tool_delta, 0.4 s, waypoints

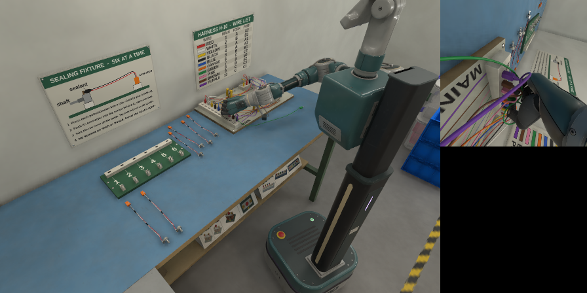R 14 743 1156, -57 46 68, -74 6 -67, 0, tips 18 36 107, 19 55 108, 7 45 62, -10 43 56, -22 41 51. Base. Camera 1608, -1 65 76, 100 1 0

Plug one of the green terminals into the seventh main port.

R504500502500500500500t502523484i505478483m500500500r500499500l501499501 B499501500
